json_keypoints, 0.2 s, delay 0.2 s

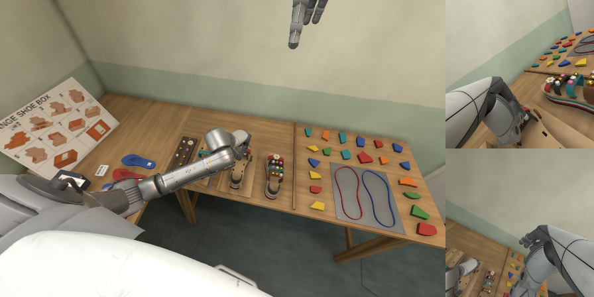R 544 69 624, 0 0 -100, 100 0 0, 104, tips 9 -10 133, 25 112 135, 7 113 135, -11 113 131. L 631 155 92, 16 -14 -98, -95 24 -19, 0, tips 23 -48 87, 19 -52 135, 6 -47 81, -10 -44 72. Base. Head 24 52. Camera 123 32 763, 56 25 -79, 41 -91 0
{"right": {"points": [544.0, 69.4, 743.7, 482.0, 69.1, 623.8, 605.7, 69.1, 623.6], "thumb": [8.8, -10.0, 133.1], "index": [24.9, 112.2, 134.9], "middle": [6.5, 112.7, 135.3], "ring": [-11.4, 113.1, 131.3]}, "left": {"points": [612.3, 171.1, 209.3, 621.7, 157.0, 90.0, 640.8, 152.3, 93.8], "thumb": [22.5, -48.0, 86.6], "index": [18.8, -51.8, 134.6], "middle": [6.4, -47.3, 80.7], "ring": [-10.5, -43.6, 71.6]}, "base": [0.0, 0.0, 0.000], "head": [0.422, 0.902]}

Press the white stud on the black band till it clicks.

{"right": {"points": [545.5, 69.2, 742.8, 483.2, 68.9, 623.0, 606.9, 68.9, 622.5]}, "left": {"points": [609.9, 171.1, 189.8, 617.7, 157.7, 70.4, 636.8, 153.0, 73.8], "thumb": [22.8, -48.0, 86.7], "index": [17.9, -51.7, 134.5], "middle": [6.4, -47.3, 80.6], "ring": [-10.4, -43.4, 71.9]}}
